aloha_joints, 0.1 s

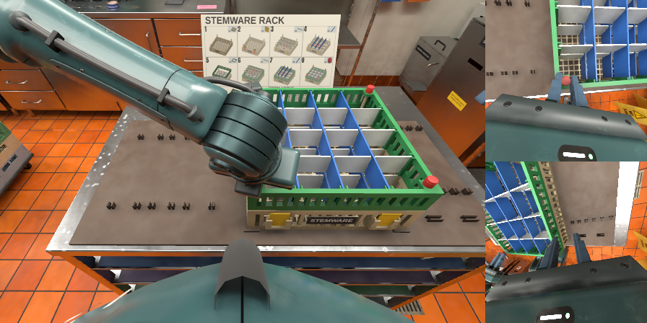R joints 114 65 -109 63 118 -97 0, 488 -463 250, 0 34 -94, -1 -94 -34, 28. L joints 112 11 -106 125 71 -73 103, 368 -29 178, 48 -13 -87, -27 -96 0, 16. Torso joints 466. Base. Head 0 48. Camera 108 0 502, 67 0 -74, 0 -100 0
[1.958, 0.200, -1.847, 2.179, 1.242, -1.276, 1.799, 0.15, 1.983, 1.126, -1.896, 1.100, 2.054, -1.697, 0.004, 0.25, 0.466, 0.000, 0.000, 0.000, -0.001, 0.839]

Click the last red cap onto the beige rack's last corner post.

[1.942, 0.193, -1.861, 2.178, 1.218, -1.273, 1.810, 0.00, 1.982, 1.126, -1.896, 1.100, 2.055, -1.697, 0.003, 0.25, 0.466, 0.000, 0.000, 0.000, 0.000, 0.837]
